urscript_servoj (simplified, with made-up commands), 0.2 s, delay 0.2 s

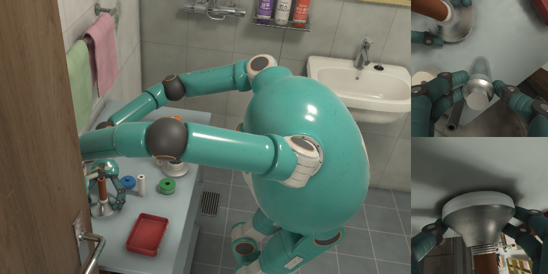R joints 88 34 -68 65 112 -51 -143, 585 66 781, -2 71 -70, -99 6 8, 73, tips 0 -48 145, 12 48 147, -12 36 146. L joints 132 41 -132 66 -43 58 150, 629 163 859, 3 -3 -100, -51 86 -4, 29, tips 0 24 144, 12 -22 146, -12 -22 146. Torso joints 409. Base. Camera 361 991 1766, -7 -79 -60, -100 4 6
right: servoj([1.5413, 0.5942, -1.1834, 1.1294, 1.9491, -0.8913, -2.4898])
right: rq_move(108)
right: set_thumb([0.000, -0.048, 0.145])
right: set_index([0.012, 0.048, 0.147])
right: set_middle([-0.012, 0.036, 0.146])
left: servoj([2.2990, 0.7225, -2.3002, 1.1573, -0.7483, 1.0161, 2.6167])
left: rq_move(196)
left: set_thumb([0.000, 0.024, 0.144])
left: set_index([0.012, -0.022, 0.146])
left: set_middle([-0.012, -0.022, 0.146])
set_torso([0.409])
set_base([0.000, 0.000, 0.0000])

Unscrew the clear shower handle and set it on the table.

right: servoj([1.5434, 0.5951, -1.1887, 1.1335, 1.9413, -0.8880, -2.4849])
right: rq_move(138)
right: set_thumb([0.000, -0.011, 0.138])
right: set_index([0.012, 0.018, 0.142])
right: set_middle([-0.012, 0.006, 0.138])
left: servoj([2.2951, 0.7208, -2.3012, 1.1577, -0.7484, 1.0140, 2.6167])
left: rq_move(156)
left: set_thumb([0.000, 0.034, 0.145])
left: set_index([0.012, -0.033, 0.147])
left: set_middle([-0.012, -0.033, 0.147])
